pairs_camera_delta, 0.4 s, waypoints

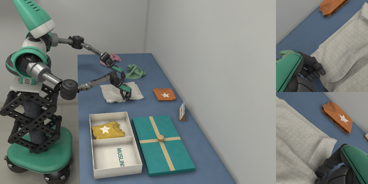R -93 42 1788, -6 85 53, 96 -11 27, 0, tips 13 37 125, 21 50 125, 8 52 126, -12 47 122, -27 49 110. L -159 -93 1951, -7 85 52, -98 4 -20, 46, tips 15 -17 124, 21 -77 125, 4 -78 125, -12 -77 122, -28 -79 109. Base. Camera 990, 7 -85 -52

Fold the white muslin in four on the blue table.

R: position x=+0 y=+4 z=+0 rotation rx=-0.3 ry=-0.6 rz=+0.1 thumb thumb_x=+8 thumb_y=+43 thumb_z=-24 index index_x=-3 index_y=-23 index_z=-12 middle middle_x=-4 middle_y=-14 middle_z=-7 ring ring_x=+0 ring_y=+1 ring_z=+0 little little_x=+0 little_y=+0 little_z=+0 | L: position x=+3 y=+20 z=+10 rotation rx=+0.1 ry=-0.1 rz=-0.2 grip=+1 thumb thumb_x=+0 thumb_y=+0 thumb_z=+0 index index_x=+0 index_y=+0 index_z=+0 middle middle_x=+0 middle_y=+0 middle_z=+0 ring ring_x=+0 ring_y=-1 ring_z=+0 little little_x=+0 little_y=+0 little_z=+0 | base forward=+0 left=+0 turn_left=+0.0
